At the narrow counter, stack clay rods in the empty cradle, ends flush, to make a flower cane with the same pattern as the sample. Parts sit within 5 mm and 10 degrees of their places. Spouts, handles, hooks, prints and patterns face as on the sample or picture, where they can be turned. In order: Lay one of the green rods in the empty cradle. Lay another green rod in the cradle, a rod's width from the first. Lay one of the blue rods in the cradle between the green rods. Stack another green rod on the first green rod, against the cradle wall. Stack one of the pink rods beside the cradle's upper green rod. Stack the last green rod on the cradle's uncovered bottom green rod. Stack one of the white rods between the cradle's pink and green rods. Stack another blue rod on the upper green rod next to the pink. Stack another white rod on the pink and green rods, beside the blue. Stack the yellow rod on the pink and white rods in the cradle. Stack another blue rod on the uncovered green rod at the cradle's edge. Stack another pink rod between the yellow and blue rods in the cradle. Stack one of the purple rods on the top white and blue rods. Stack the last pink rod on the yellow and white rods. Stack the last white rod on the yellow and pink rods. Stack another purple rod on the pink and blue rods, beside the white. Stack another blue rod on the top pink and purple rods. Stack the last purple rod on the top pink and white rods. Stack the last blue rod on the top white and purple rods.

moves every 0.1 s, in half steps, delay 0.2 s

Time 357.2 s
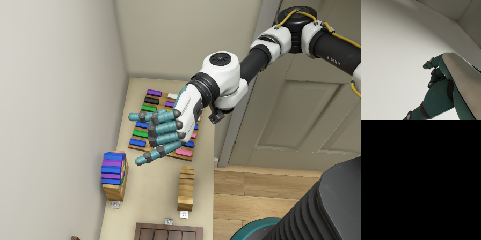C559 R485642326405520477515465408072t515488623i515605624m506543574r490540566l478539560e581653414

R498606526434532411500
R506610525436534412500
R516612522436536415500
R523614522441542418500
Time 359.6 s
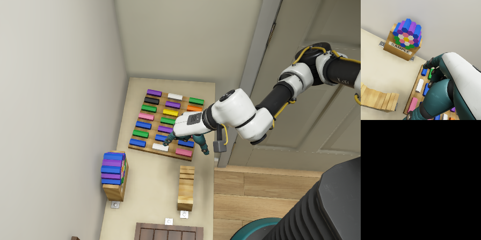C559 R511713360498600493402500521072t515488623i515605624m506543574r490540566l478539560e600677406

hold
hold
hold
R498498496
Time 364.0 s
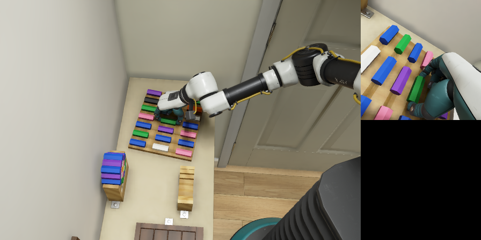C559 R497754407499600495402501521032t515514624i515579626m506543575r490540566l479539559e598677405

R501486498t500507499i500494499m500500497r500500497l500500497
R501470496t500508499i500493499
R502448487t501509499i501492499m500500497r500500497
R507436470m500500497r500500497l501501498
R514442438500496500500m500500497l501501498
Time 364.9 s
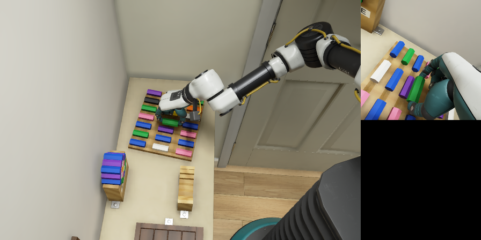C559 R500741396499600495402500519031t515515624i515578625m506544569r490540561l479540555e599666413

R523482387500492500500
R523484387498492499500
R524482385498492499500m500501499r499501499
R523482387500492500500
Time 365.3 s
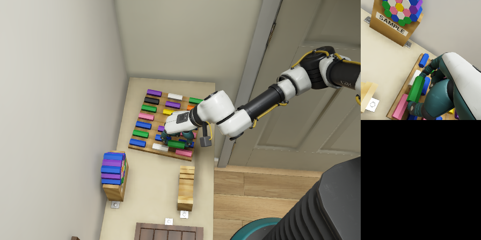C559 R505738373499600496401500514031t515515624i515578625m507544565r490541558l479541552e604682402

R523484387500494500500
R521496398500494500500
R518508413500494500500
R512524444
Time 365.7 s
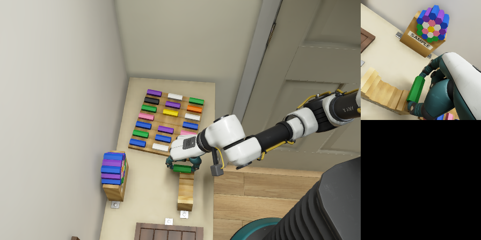C559 R510735351499600495400500509032t515515624i515578625m507545564r490541558l479541552e609701376

R505532474
R500522493
R501508498498500499500
hold
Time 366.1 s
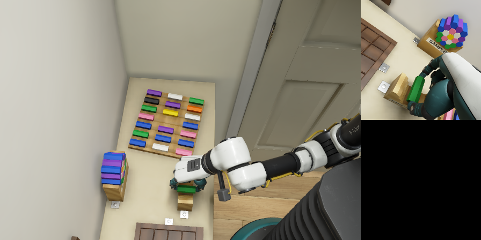C559 R512739338500600496400500506032t515515624i515578625m507545564r490541558l479541552e613707356

hold
hold
R501520498
R500542500502498501500
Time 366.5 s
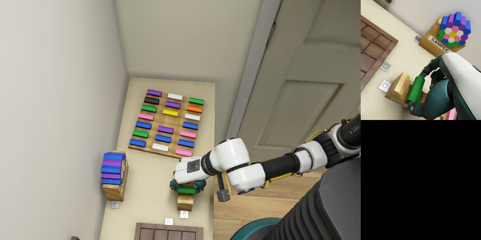C559 R512740338500600495400500506032t515515624i515578625m507545564r490541558l479541552e613707356

R500542500
R500524500t500506500i500494500r500501500
R501512498t500502500i500498500
Rt500499500i500501500r500499500
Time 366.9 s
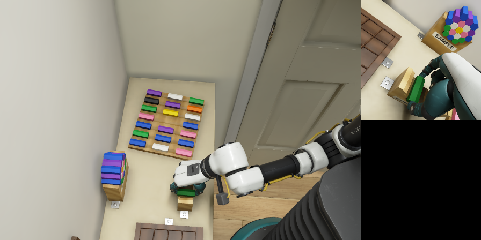C559 R512746339500600495400500505032t515515624i515578625m507545564r490541558l479541552e614707356

Rt500497500i500503500r500499500
Rt500495500i500505500
Rt500494500i500506500m500499504r500500503l500499503
Rt500496500i500504500m500500506r500499504l500499504
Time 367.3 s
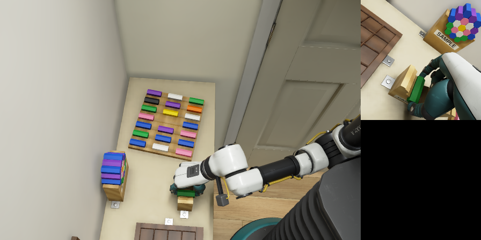C559 R512748339500600495400500505034t515513624i515580626m507545564r490541558l479541552e615707356

Rm500500506l500499503
R500496497m500500506r500498503
R500484497r500500502l500500502
R498468499m499499503r500500502
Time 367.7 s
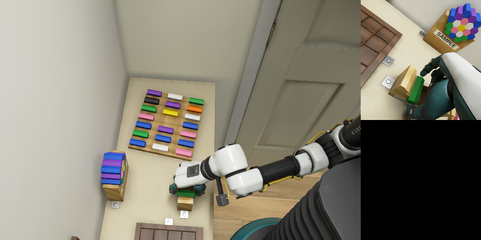C559 R512748339500600495400500505042t515508624i515585626m507544569r490540561l478540556e615707356

R496446505r500500502
R492434517500502500500r500500502l500500502
R481448548498504499500m500500501
R466472582500504500500r500501501
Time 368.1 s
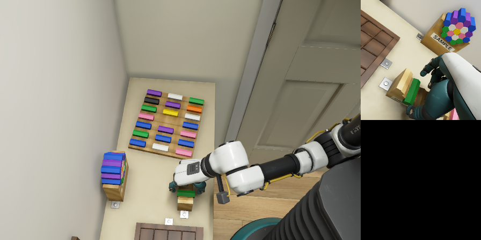C559 R512742339499600496400500505042t515508624i515585626m506543574r490540564l478540557e614706357

R458496606501504498500r500501501
R455508609500506500500l501499501
R455512609500508500500
R457514608500506500500
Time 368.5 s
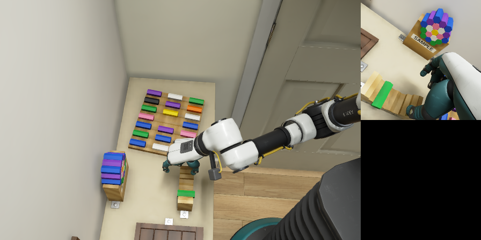C559 R506736354500600495400500508042t515508624i515585626m506543574r490540566l478540559e606699380

R455514606500506500500
R457514608500506500500
R455512609502508501500
R455512609502506501500
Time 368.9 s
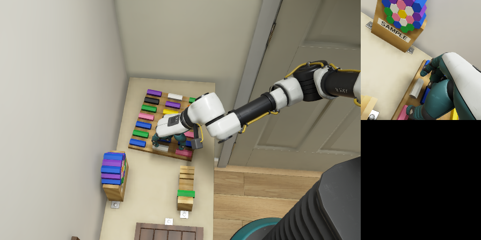C559 R496740379500600495401501513042t515508624i515585626m506543574r490540566l479539560e597681401

R455514609502506501500
R457514608502506501500
R460512600502506501500
R465510586502506501500
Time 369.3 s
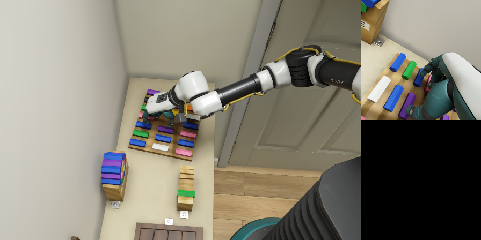C559 R488742399500600495401501517042t515508624i515585626m506543574r490540566l479539560e591677404

R473512562
R484514538
R494508518500502500500
hold
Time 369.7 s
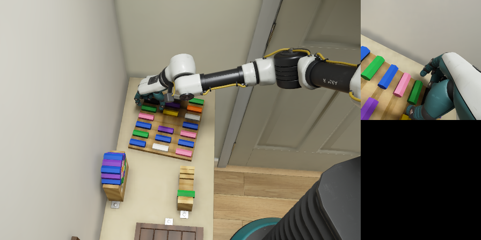C559 R481746418499600495402500521042t515508624i515585626m506543574r490540566l479539560e582677401

hold
hold
hold
hold
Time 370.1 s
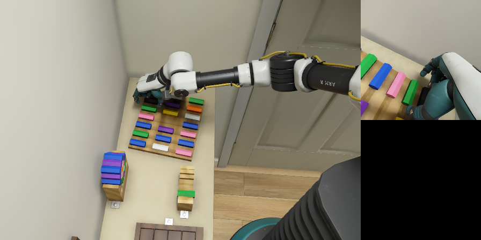C559 R480747420499600494402500521042t515508624i515585626m506543574r490540566l479539560e580677399

R502514497
R502530497t500505500i500496500
R502532497
R501520496502500501500t500505500i500496500
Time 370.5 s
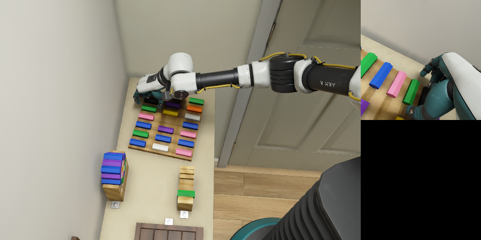C559 R480749420499600495402500521042t515508624i515585626m506543574r490540566l479539560e579678398

R502510497t500504500i500496500
R501502498t500504500i500495500
R503498500i500495500
R502496497t500501500i500498500
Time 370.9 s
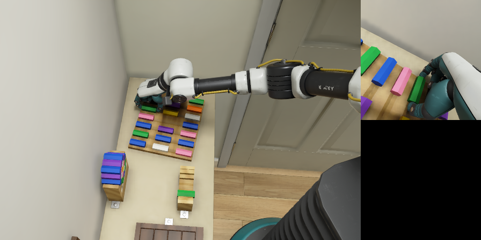C559 R480754420499600495402500521033t515513624i515580626m506543574r490540566l479539560e578681395

R502486497t500505499i500495499m500500498r500500498l500500498
R504472495t500507499i500493499m500500497r500500497
R506456482500498500500t501508499i501492499m500500497l501500497
R513446462m500500497r500500497
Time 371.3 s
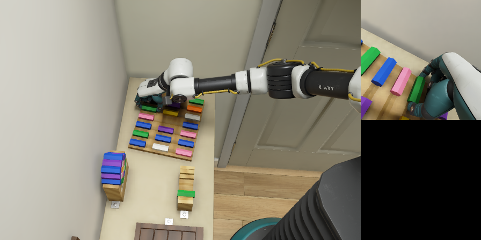C559 R480753420499600495402500521032t515514624i515579625m506543574r490540565l479539559e578681395

R522454431500496500500m500500497r500500497l501501497
R530466407500494500500t500508500m500500497
R532476394500494500500m500500497r500500497l500500498
R532478391500494500500m500500497l500500498
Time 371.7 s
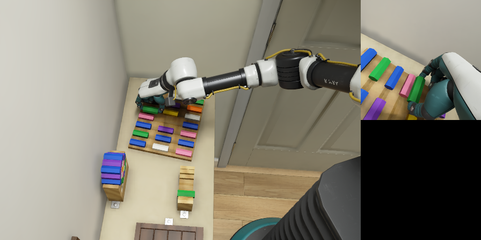C559 R483744408499600495402500519031t515514624i515578625m506543569r490540561l479540555e587677402

R533482392498494499500
R537482395498492499500m500501498r500501498
R543482400m500501498l500501499
R552482401500494500500
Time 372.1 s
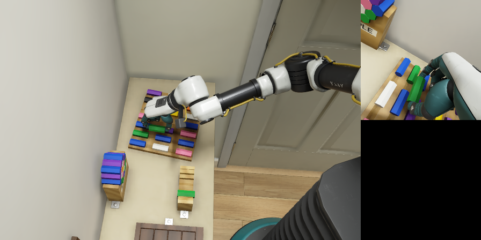C559 R490740387499600495401500514031t515515625i515578625m506544566r490540559l479540553e594681401

R556484405498494499500
R558484406498492499500r499501499l500501499
R558484406500492500500
R557486408500494500500
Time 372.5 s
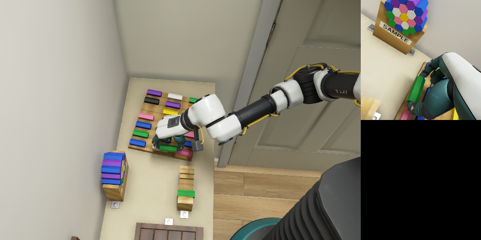C559 R499737370499600495401500511032t515515625i515578625m506544565r490541558l479541553e600687396

R551496416500494500500
R541510428
R525524454
R512530477500498497500
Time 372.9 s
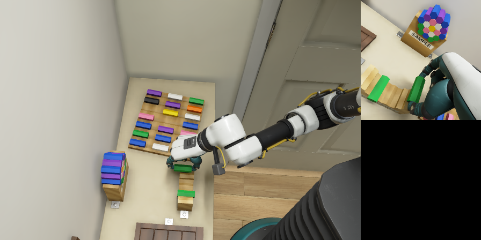C559 R510736352499600495400499507032t515515625i515578625m506544565r490542557l478541552e609698382

R503522492
hold
hold
hold
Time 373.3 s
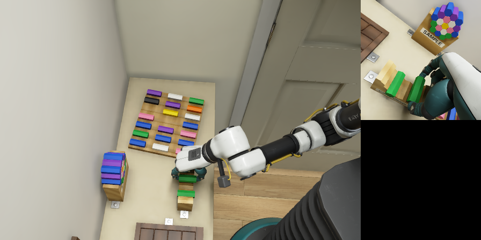C559 R513741348500600495400500506032t515515625i515578625m506544565r490542557l478541552e614702372

hold
R500516497
R500534497
R498536499
R498522499t501506499i500494499
